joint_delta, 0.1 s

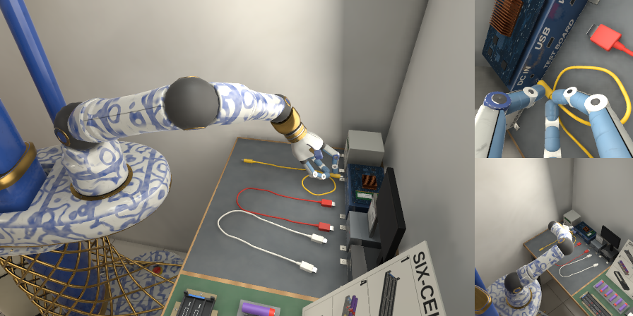R joints 34 67 63 100 67 -57 96, 685 19 37, 59 -19 -79, -75 24 -62, 9, tips 0 -21 147, 7 2 143, -8 2 143. Torso joints 500. Base. Camera 392 -667 651, 4 79 -62, 100 -8 -4

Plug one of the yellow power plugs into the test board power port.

R501498500509498497507491t500500500i487497493m512498493 B500500500
